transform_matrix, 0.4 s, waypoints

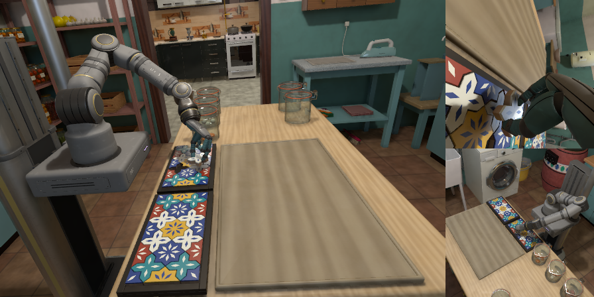R 377 4 838, -27 -41 -87, 83 -56 1, 16, tips 13 20 105, 12 58 105, 5 38 53. Base. Camera 491 -727 1223, -4 90 -44, 100 1 -8
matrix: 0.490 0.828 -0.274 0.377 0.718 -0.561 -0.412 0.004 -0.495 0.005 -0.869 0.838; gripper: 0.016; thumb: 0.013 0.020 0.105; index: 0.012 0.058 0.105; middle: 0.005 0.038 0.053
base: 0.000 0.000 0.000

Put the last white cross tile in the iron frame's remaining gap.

matrix: 0.617 0.704 -0.351 0.314 0.608 -0.710 -0.355 0.003 -0.499 0.005 -0.867 0.829; gripper: 0.001; thumb: 0.012 0.031 0.102; index: 0.014 0.048 0.103
